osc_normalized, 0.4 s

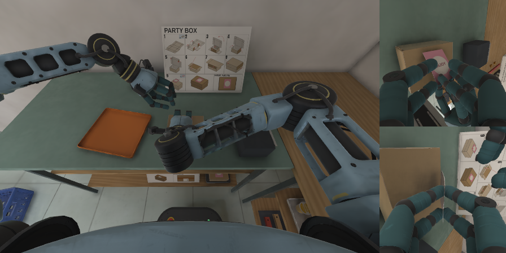R 430 22 122, 82 -5 -58, 58 -3 82, 0, tips 19 -3 130, 19 7 130, -19 5 131, -19 -5 130. L 478 73 174, 2 -64 -76, -8 -76 64, 13, tips 18 15 131, 19 -15 131, -19 -15 131, -19 15 131. Base. Head 0 54. Camera 127 1 511, 58 0 -81, 0 -100 0

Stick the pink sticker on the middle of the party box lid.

[-0.058, 0.006, -0.104, 0.000, 0.001, -0.005, 1.00, 0.000, 0.000, 0.000, 0.000, 0.000, 0.000, 0.000, 0.000, 0.000, 0.000, 0.000, 0.000, 0.033, -0.148, -0.162, 0.000, -0.018, 0.004, 0.75, 0.000, 0.000, 0.000, 0.000, 0.000, 0.000, 0.000, 0.000, 0.000, 0.000, 0.000, 0.000, 0.000, 0.000, 0.000, 0.000, 0.000]
